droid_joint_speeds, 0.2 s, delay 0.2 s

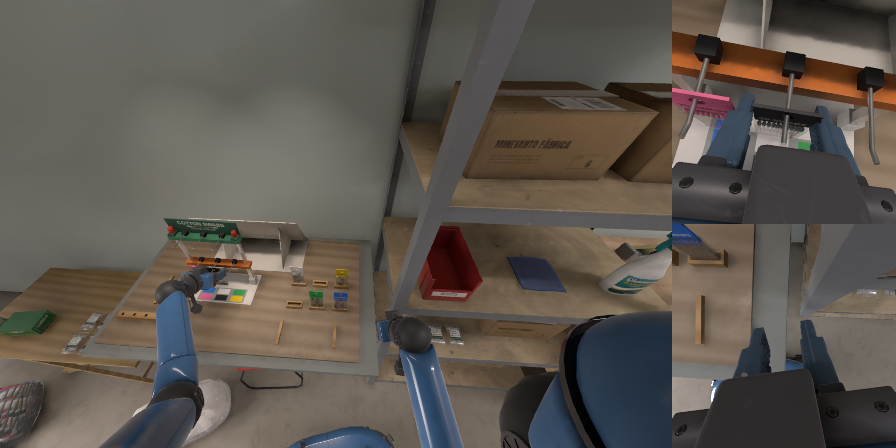R joints 2 -23 134 -1 -82 0, 388 -231 940, 48 -3 -88, -5 -100 1, 31. L joints 19 24 66 34 -52 -47, 719 328 914, 73 -22 -64, -28 -96 0, 54. Torso joints 743. Base. Head -12 44. Camera 111 -16 1673, 71 -14 -69, -20 -98 0

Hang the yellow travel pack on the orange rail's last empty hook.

[0.00, 0.00, 0.00, 0.00, 0.00, 0.00, 0.67, 0.10, -0.32, 0.83, -0.10, -0.56, 0.23, 0.42, 0.000, 0.000, 0.000, 0.00, 0.00, 0.00]
